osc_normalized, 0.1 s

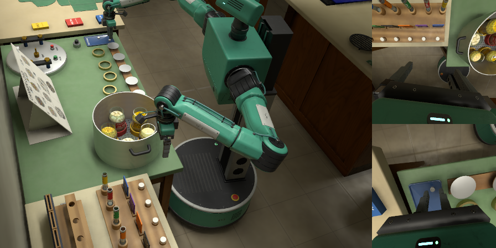R 551 -691 47, -1 1 -100, -21 98 1, 26. L 455 442 345, 0 0 -100, -1 -100 0, 110. Base. Camera 698 1337 1392, -24 -66 -71, -97 22 12

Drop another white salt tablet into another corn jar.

[0.000, -0.004, -0.006, 0.000, 0.000, 0.000, 0.52, 0.000, 0.000, 0.000, 0.000, 0.000, 0.000, -1.00, 0.000, 0.000, 0.000]
